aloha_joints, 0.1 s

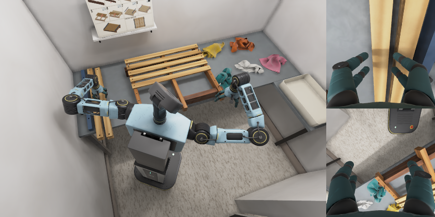R joints 144 80 -116 117 -70 110 128, 362 -349 315, 0 0 -100, 0 100 0, 112, tips 19 -66 131, 19 66 131, -19 66 131, -19 -66 131. L joints 61 114 -87 105 96 -65 -64, 261 574 63, 0 0 -100, -59 81 0, 52, tips 18 34 131, 19 -34 131, -19 -34 131, -19 34 131. Torso joints 681. Base. Camera -299 -115 1245, 45 13 -88, 30 -95 2
[1.073, 1.995, -1.523, 1.833, 1.670, -1.128, -1.126, 0.46, 0.018, 0.034, 0.131, 0.019, -0.034, 0.131, -0.019, -0.034, 0.131, -0.019, 0.034, 0.131, 2.511, 1.401, -2.020, 2.033, -1.214, 1.926, 2.234, 1.00, 0.019, -0.066, 0.131, 0.019, 0.066, 0.131, -0.019, 0.066, 0.131, -0.019, -0.066, 0.131, 0.681, 0.000, 0.000, 0.000]

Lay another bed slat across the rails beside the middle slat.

[1.070, 1.991, -1.533, 1.829, 1.668, -1.113, -1.127, 0.47, 0.018, 0.034, 0.131, 0.019, -0.034, 0.131, -0.019, -0.035, 0.131, -0.019, 0.034, 0.131, 2.510, 1.399, -2.020, 2.032, -1.214, 1.925, 2.233, 1.00, 0.019, -0.066, 0.131, 0.019, 0.066, 0.131, -0.019, 0.066, 0.131, -0.019, -0.066, 0.131, 0.681, 0.000, 0.000, 0.000]
